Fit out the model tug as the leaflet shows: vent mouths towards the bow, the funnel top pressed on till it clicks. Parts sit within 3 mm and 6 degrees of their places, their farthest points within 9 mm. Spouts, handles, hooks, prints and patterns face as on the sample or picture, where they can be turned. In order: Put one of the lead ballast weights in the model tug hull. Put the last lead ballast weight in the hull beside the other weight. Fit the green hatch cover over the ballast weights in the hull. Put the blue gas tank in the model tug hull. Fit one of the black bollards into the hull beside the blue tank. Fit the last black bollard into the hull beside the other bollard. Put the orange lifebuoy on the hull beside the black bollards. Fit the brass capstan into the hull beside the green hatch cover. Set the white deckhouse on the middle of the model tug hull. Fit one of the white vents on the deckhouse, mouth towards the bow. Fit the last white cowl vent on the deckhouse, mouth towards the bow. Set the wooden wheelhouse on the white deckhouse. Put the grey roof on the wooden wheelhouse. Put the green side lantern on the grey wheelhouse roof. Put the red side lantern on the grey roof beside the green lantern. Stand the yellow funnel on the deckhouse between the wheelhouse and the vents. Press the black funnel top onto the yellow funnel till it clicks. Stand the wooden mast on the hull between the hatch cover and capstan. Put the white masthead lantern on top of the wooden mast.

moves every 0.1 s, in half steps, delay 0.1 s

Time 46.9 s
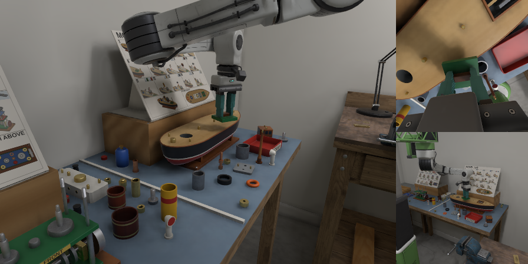C519 R524557461500600500584500553031e473498394

B498518500
hold
hold
hold
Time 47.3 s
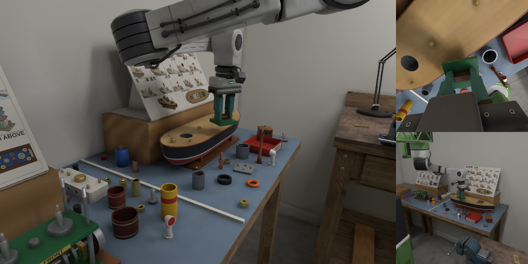C519 R523557455500600500585500553031e472498390

hold
hold
hold
R501500509500498500500
R502500520500494500500
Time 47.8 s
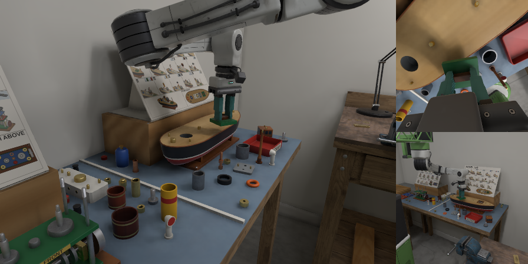C519 R523557455500600500584500554031e472498390

R504498537500490500500
R507498555500484500500
R508498577500478500500
R510500590500474500500e523502582
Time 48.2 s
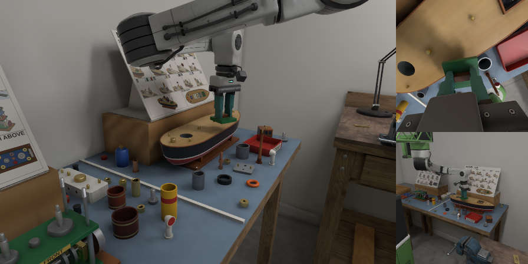C519 R524556465500600500579500561031e475500401

R511500599502472501500e528496587
R513498601502472501500
R511500601502472501500
R510506596502472501500
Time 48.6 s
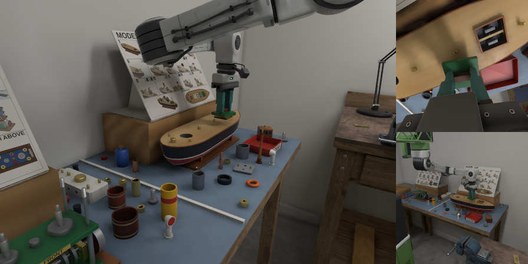C519 R526556485500600499565500576031e481499419

R509512581502476501500
R506518563502482501500e530500548
R504518539500488500500
R502516520
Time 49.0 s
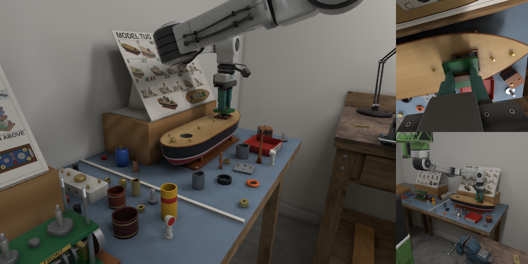C519 R528559501500600500553500585031e488500429

R501510504
R500504500
hold
hold
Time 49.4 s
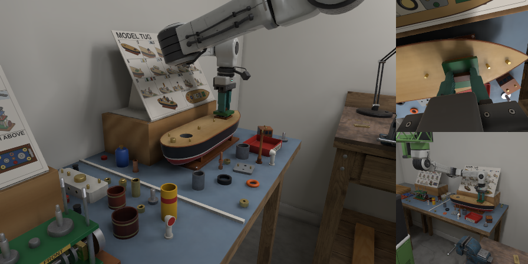C519 R528561502500600500552500586031e489501430

R501500498501500503500
R501500498501500504500
R503502499498498506500
R503504499497498508500
R502506501
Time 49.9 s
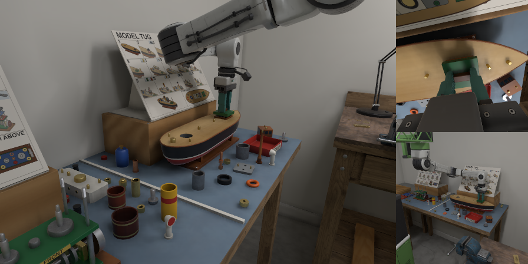C519 R528562502497600499551502586031e489500431

R500508500
R496506499
R492502497
R494502498501500498500
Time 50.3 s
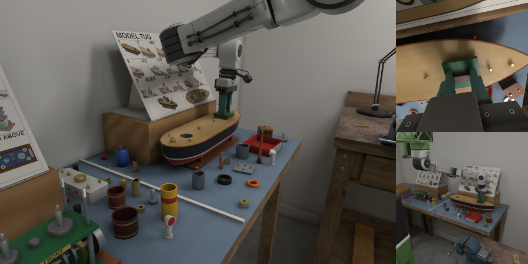C519 R528563502495600499551503586031e489501431

R496504499501500496500
R498506499501500496500
R498506499501500496500
R500508500
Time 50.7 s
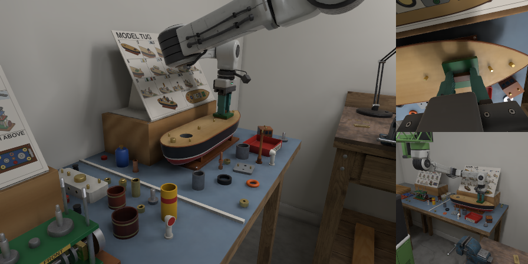C519 R527564502499600500551501586031e489502429

R502506501501500498500
R502504501
hold
R502502501500500500500
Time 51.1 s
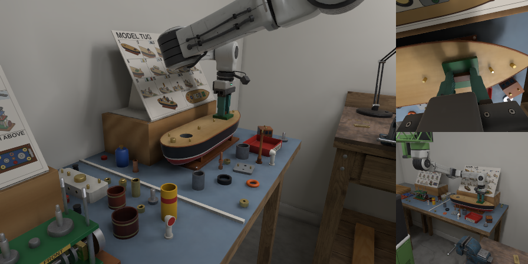C519 R528565502500600500551500586031e489503429

hold
hold
R500502500500500500511
hold
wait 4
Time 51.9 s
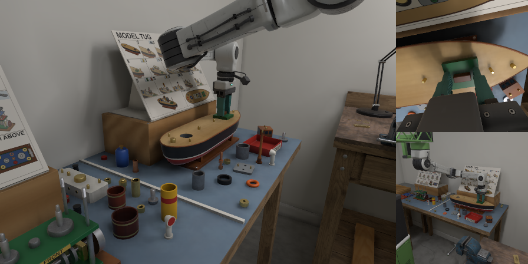C519 R528565502500600500551500586042e489503429

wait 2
R503488499
R499478496500500500518
R491466482501506503500
R483462463501512503500e470476469
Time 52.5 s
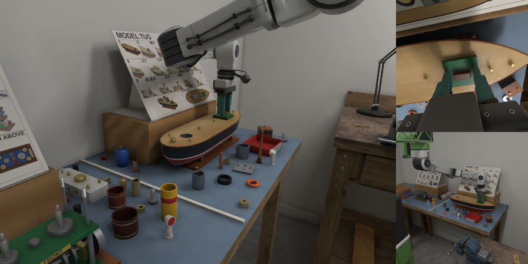C519 R527562501499600500551500586042e488501428

R473468434503522505500e456480441
R464478412504528506500e449484418
R457486401506532508500e449488401
R456490399506534508500e454486392
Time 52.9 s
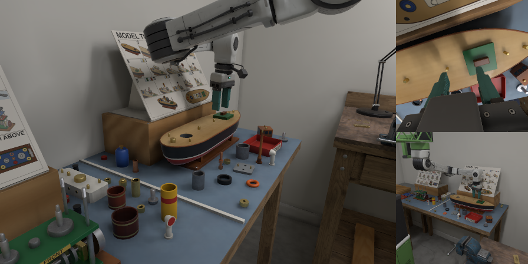C519 R521556487496600504565500576060e478497412

R458492399506534506500e460486386
R458492399508534507500e467482377
R458492399508534507500e476484370
R458492399507532504500e485478362
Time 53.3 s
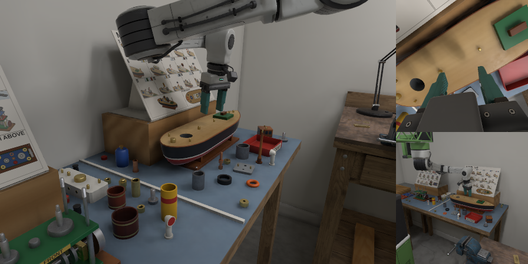C519 R512555465492599512582500558060e471494386

R458492399507532504500e495476355
R455492401509534505500e509470351
R451492408509536505500e522468351
R445492418509536503500e535468358
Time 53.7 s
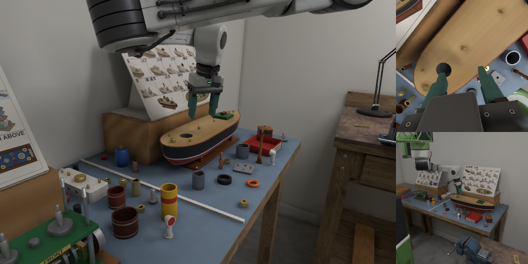C519 R503553444492598520593500536060e472488355

R440492432510536501500e542468368
R434492444512536502500
R427492461512536502500
R422492474512536502500
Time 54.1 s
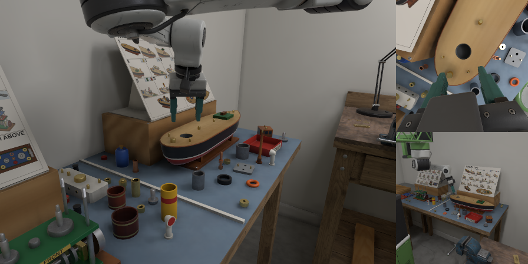C519 R489551431497596529599500511060e481483331

R417494489511538499500
R412494505511538499500
R407494520511536499500
R403496531511536499500
